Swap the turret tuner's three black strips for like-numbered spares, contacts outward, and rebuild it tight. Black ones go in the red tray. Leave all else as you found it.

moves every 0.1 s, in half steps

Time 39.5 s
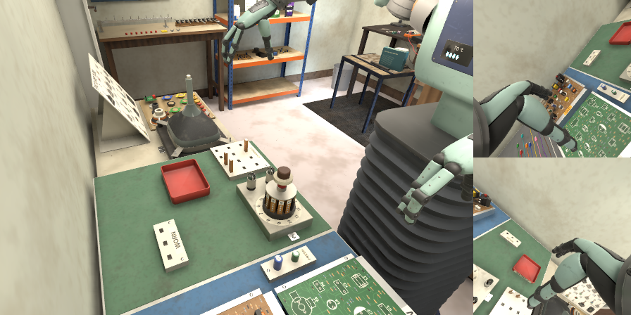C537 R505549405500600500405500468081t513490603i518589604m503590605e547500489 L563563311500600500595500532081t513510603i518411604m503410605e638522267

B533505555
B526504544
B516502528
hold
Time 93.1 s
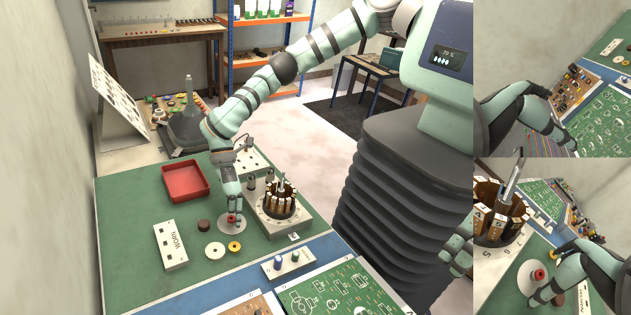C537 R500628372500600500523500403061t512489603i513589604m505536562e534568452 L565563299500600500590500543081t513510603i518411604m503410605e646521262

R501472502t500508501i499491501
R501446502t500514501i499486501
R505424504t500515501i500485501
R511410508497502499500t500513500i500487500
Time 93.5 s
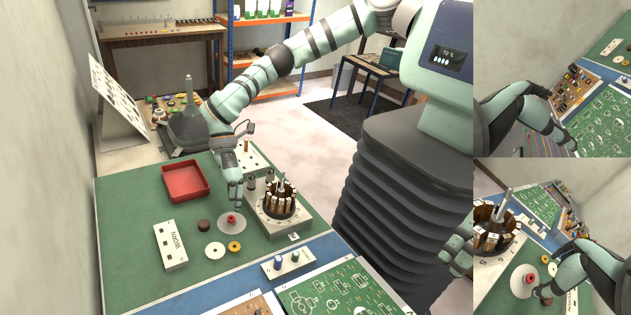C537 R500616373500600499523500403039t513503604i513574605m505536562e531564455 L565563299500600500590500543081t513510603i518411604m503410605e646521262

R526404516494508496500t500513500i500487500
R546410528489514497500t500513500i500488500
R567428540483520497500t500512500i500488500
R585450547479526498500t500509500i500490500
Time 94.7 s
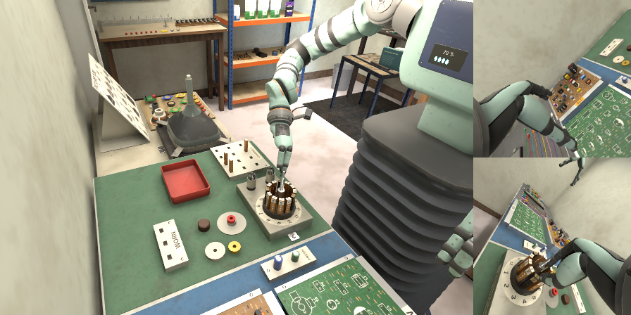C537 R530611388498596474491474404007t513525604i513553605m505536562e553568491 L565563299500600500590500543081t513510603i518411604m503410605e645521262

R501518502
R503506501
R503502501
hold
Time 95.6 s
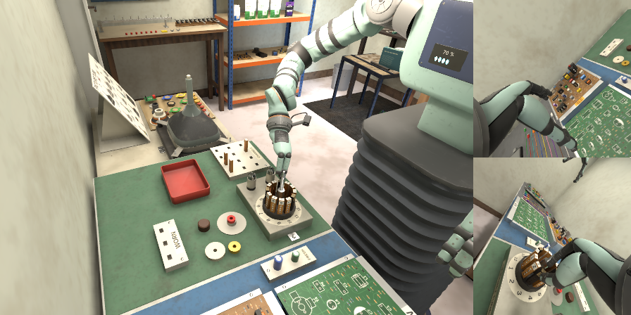C537 R530616388498597474491474404007t513525604i513553605m505536562e554570491 L565563299500600500590500543081t513510603i518411604m503410605e645521262

R502516499t500503500i500498500
R501510502t499505500i500496500
R501504502i500496500
Rt500505500i501495500
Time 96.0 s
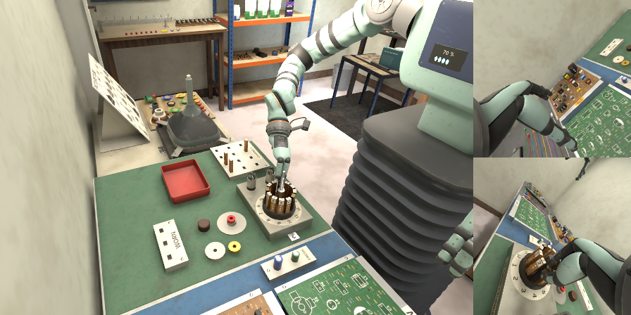C537 R530619388498597474491474404002t512529605i513550605m505536562e555572490 L565563299500600500590500543081t513510603i518411604m503410605e645521262

Rt500505500i500495500
Rt500503500
Rt501503498i501496498m500500499
Rt501503498m500500498
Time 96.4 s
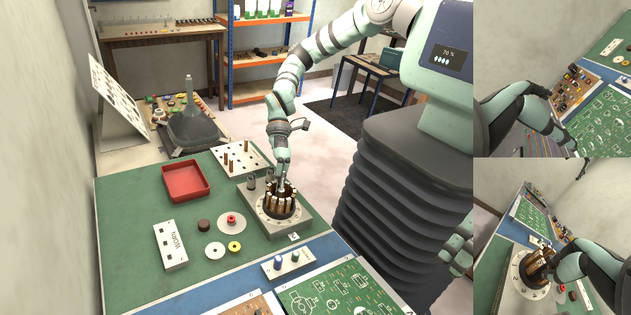C537 R530619388498597474491474404000t512530605i513548606m505536562e555572490 L565563299500600500590500543081t513510603i518411604m503410605e645521262

Rt501507498i501494498m500500497
hold
Rt500506499m500500498
hold
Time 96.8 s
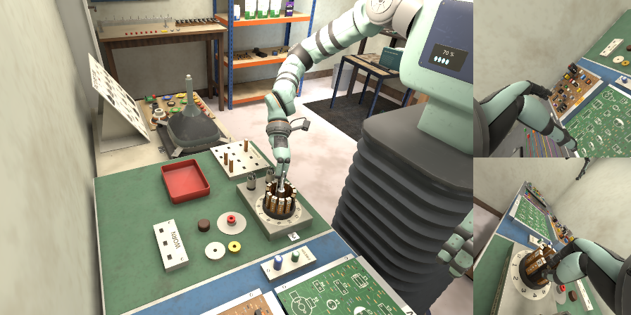C537 R530619388498597474491474404000t513531605i513548606m505536559e555572490 L565563299500600500590500543081t513510603i518411604m503410605e645521262

R503492501
R503486501m500500498
R502472499
R500456500
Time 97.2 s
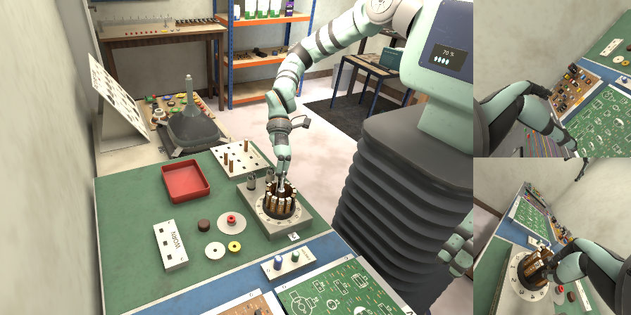C537 R530616388498597474491474404000t512531605i513548606m506536557e554570490 L565563299500600500590500543081t513510603i518411604m503410605e645521262

R501434502
R495422503501500502500
R466434508505494506500
R431458515509486513500e456452493
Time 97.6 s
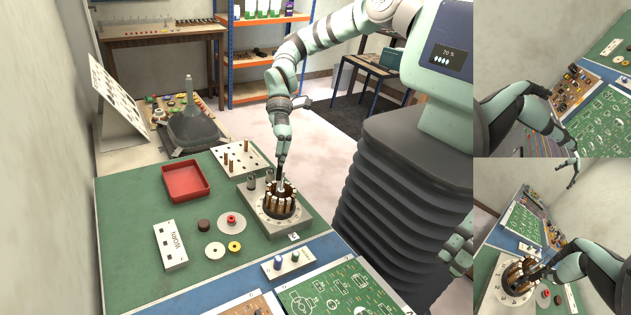C537 R527602389496597476494476403000t512531605i513548605m506536557e548562492 L565563299500600500590500543081t513510603i518411604m503410605e645521262

R409480520511480517500e460462484
R399492522510478520500
R396496522512478523500
R397498523510478524500
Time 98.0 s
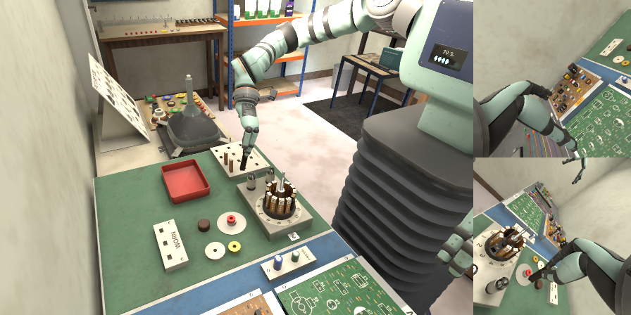C537 R504600393485597482512484402000t512531605i513548605m506536557e540555488 L565563299500600500590500543081t513510603i518411604m503410605e645521262

R397498523508478525500
R400500524508478525500
R400508524508478525500
R404520522506478524500
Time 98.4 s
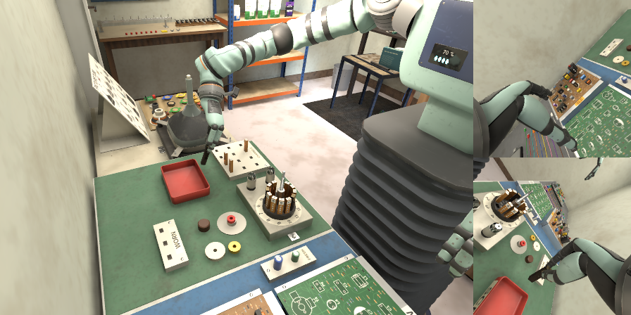C537 R481601398471594484531493405000t512531605i513548605m506536557e534555479 L565563299500600500590500543081t513510603i518411604m503410605e646521262

R421542518504482521500
R445558515504486516500
R469560509504492512500
R487554505
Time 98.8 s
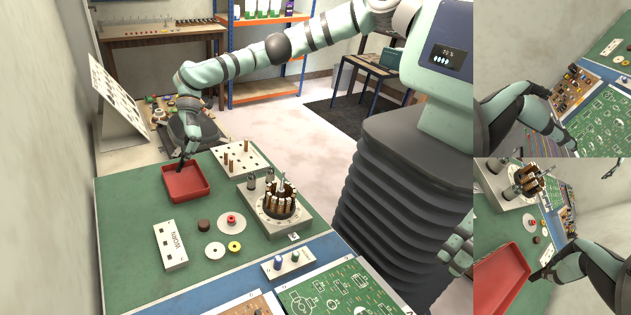C537 R467612401463591481542499409000t512531605i513548605m506536557e532560468 L565563299500600500590500543081t513510603i518411604m503410605e646521262

R497540504502500504500
R501526502501500502500
R503514501
R503506501
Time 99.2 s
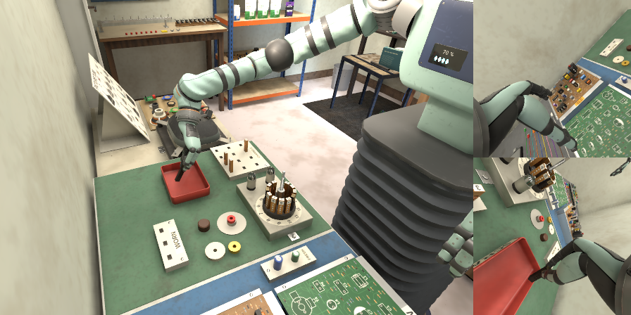C537 R467619401462591482543500410000t512531605i513548605m506536557e533563464 L565563299500600500590500543081t513510603i518411604m503410605e646521262

hold
hold
hold
R503506501
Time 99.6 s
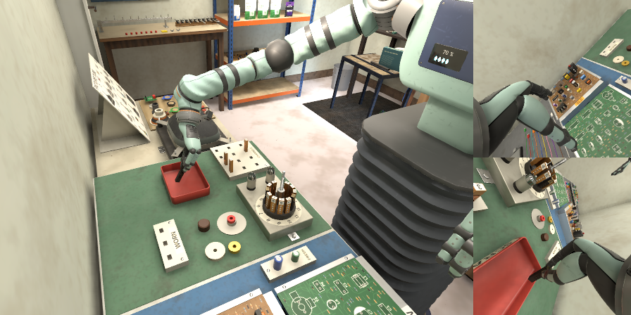C537 R467619401462591482542500409000t512531605i513548605m506536557e533563464 L565563299500600500590500543081t513510603i518411604m503410605e646521262

R503518501
R502526499
R504530498
R505524502
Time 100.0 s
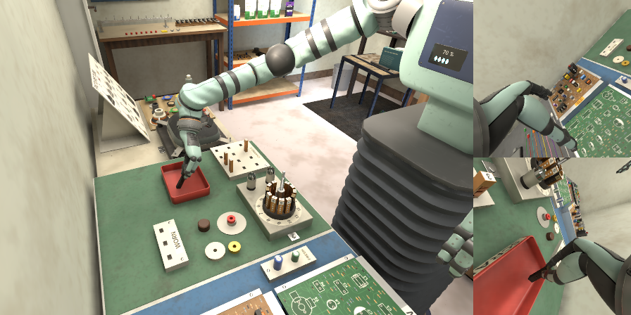C537 R467626401462591482542500409000t512531605i513548605m506536557e533565461 L565563299500600500590500543081t513510603i518411604m503410605e646521262

R509516504
R521516510
R530522514
R528528515t502506498
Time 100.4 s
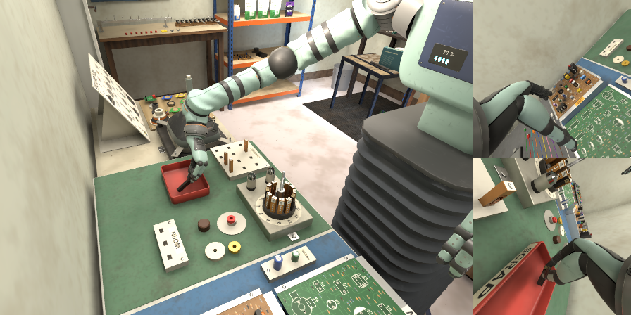C537 R471631403462591482542500409000t512531605i513548605m506536557e536568464 L565563299500600500590500543081t513510603i518411604m503410605e646521262

R521530510
R513524504
R509518504
R505508502
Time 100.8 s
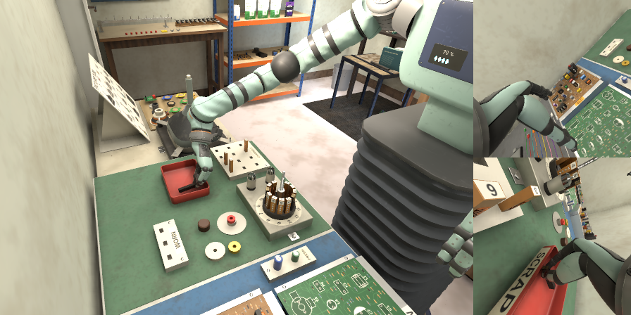C537 R474637404462591482542500409000t513531605i513548606m506536557e538571464 L565563299500600500590500543081t513510603i518411604m503410605e646521262

hold
hold
R501498502t501505499i501496499
Rt500502500i500499500
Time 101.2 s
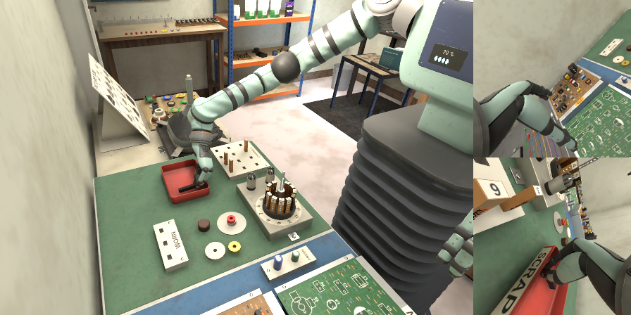C537 R474637404462591482542500409000t513531605i514548606m506536557e539571464 L565563299500600500590500543081t513510603i518411604m503410605e646521262

Rt500499500i500501500
Rt500498500
R502494499t500498500i500502500
R503490501t500497500
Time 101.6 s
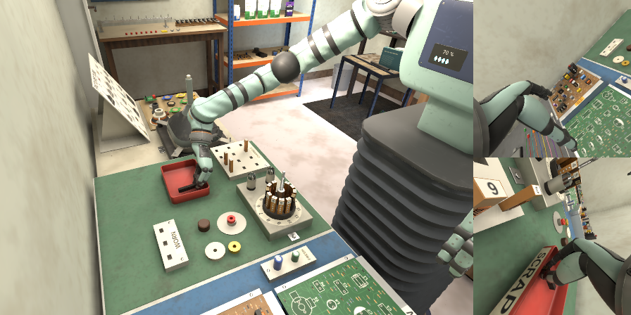C537 R473636404462591482542500409002t513529605i513550606m506536557e539571464 L565563299500600500590500543081t513510603i518411604m503410605e646521262

R503484501t500496500i499505500m500500501
R503476501m500500502
R501466502i499503500m500501503
R504454503500496500500m500501503
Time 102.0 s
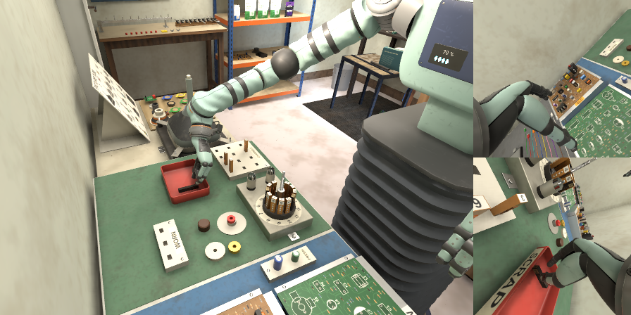C537 R474631404462591482543500410007t513525605i513554606m506537559e538570467 L565563299500600500590500543081t513510603i518411604m503410605e646521262

R510428506500484500500t500498500m500500502
R519410515502466499500m500500502
R532430524504442500500e477458516
R542460530504422500500
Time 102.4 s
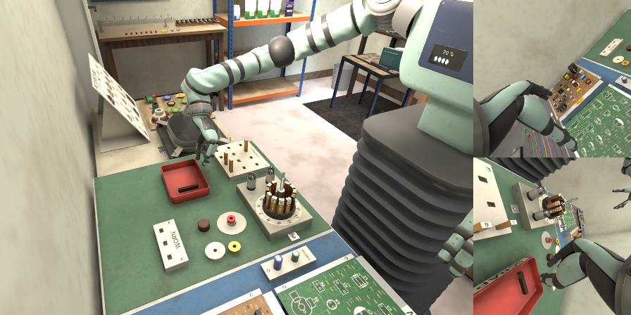C537 R478617407467591475564502423009t513524605i513554606m506537561e535562473 L565563299500600500590500543081t513510603i518411604m503410605e646521262

R544482534504412500500
R545492535505410502500
R549498534504410503500
R548498532504410503500
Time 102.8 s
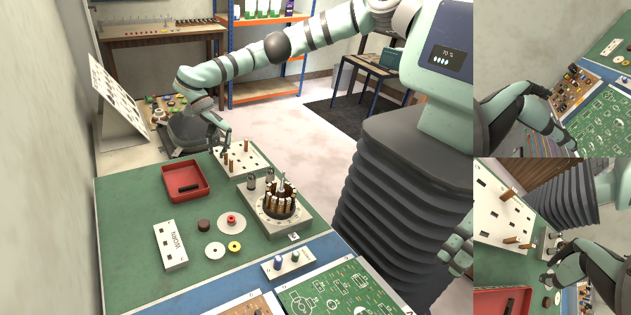C537 R489615415489592461599506486009t513524605i513554606m506537562e531559469 L565563299500600500590500543081t513510603i518411604m503410605e646521262

R544496529505416504500
R541498526504424503500
R532508522501440502500
R522518516501458502500
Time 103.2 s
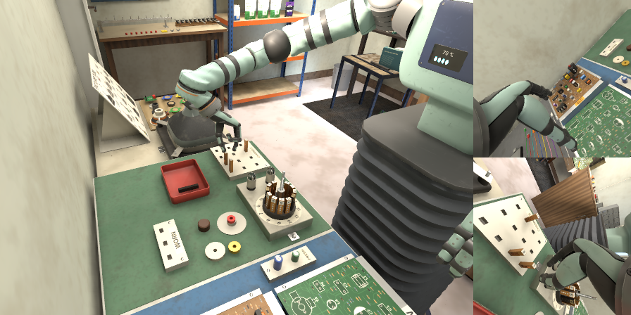C537 R497616420505592461594508533009t513524605i513554606m506537562e530557467 L565563299500600500590500543081t513510603i518411604m503410605e646521262

R514522509501478502500
R506520504
R503512501
R502504499
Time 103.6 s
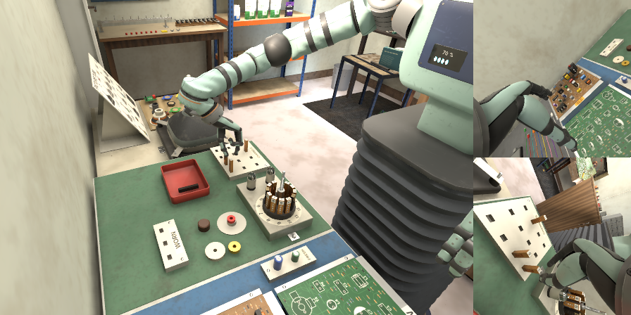C537 R498621421508592462590509542009t513524605i513554606m506537562e531560466 L565563299500600500590500543081t513510603i518411604m503410605e646521262

hold
hold
hold
R501510502
R501520502
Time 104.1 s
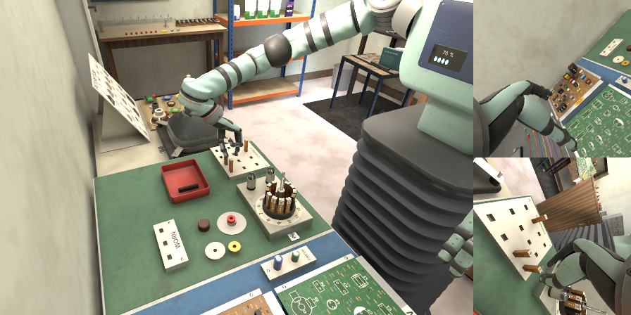C537 R498622421508592462590509542009t513524605i513554606m506537562e531560465 L565563299500600500590500543081t513510603i518411604m503410605e646521262

R502520499
R503516501t500504500i501495500
R503512501t500507500i501493500
R503506501i501493500
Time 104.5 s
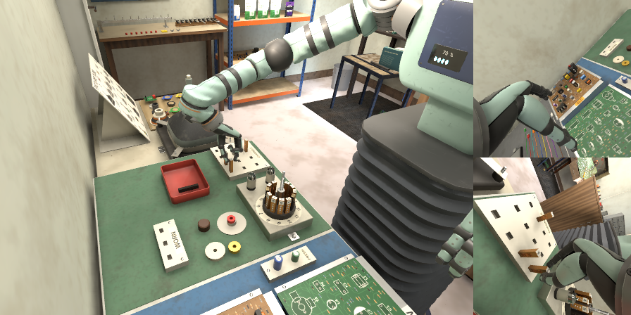C537 R498626420508592462590509542004t513527605i513550606m506537562e532563463 L565563299500600500590500543081t513510603i518411604m503410605e646521262

Rt500506499i501493499
Ri501494499
hold
Rm500500499
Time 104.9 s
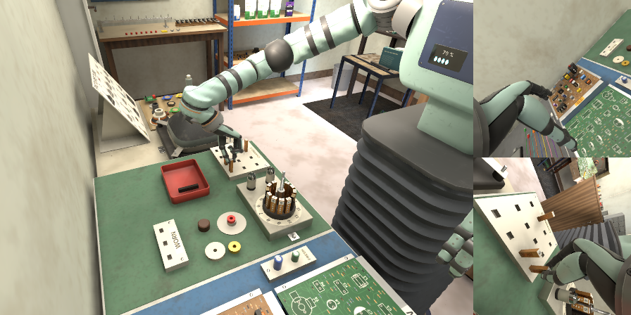C537 R498626420508592462590509542000t512529605i514547606m506537562e532563463 L565563299500600500590500543081t513510603i518411604m503410605e646521262

Ri500496498m500500498
hold
hold
hold
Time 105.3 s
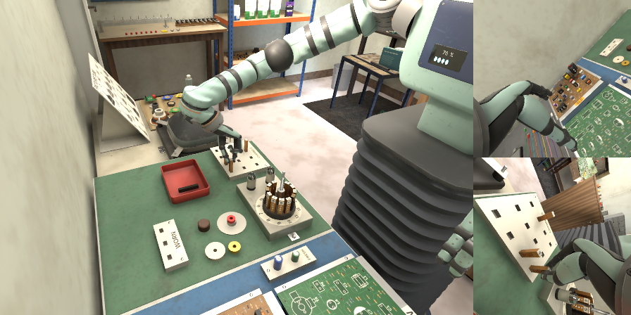C537 R498627420508592462590509542000t512529605i513547606m506537560e532563463 L565563299500600500590500543081t513510603i518411604m503410605e646521262

hold
R501492502
R501484502
R503472501
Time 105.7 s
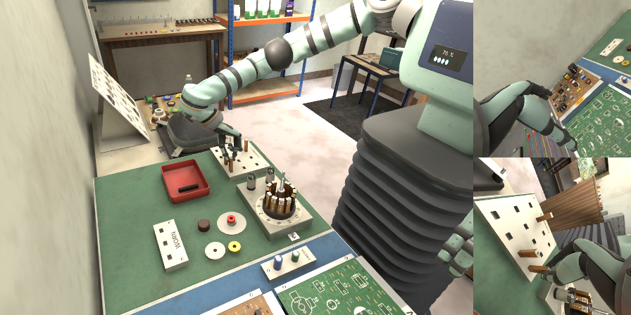C537 R498625421508592462590509542000t512529605i513547606m506537560e532562464 L565563299500600500590500543081t513510603i518411604m503410605e646521262

R503456501
R501436502
R504418498500498500500
R515408486499486498500
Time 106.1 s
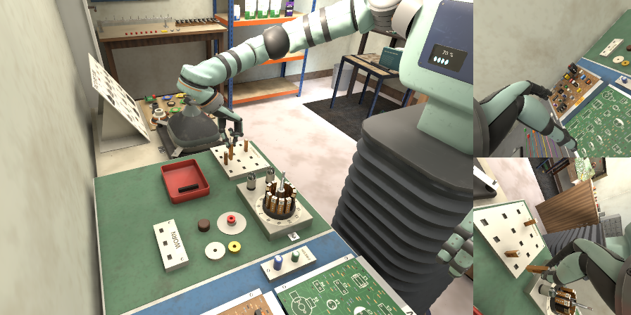C537 R499610420508592463590509543000t512529605i513547606m506537560e530555469 L565563299500600500590500543081t513510603i518411604m503410605e646521262

R529410469501470497500
R550432448501452497500e470442473
R566460428501436497500e466446448
R573482420503428496500e468456424
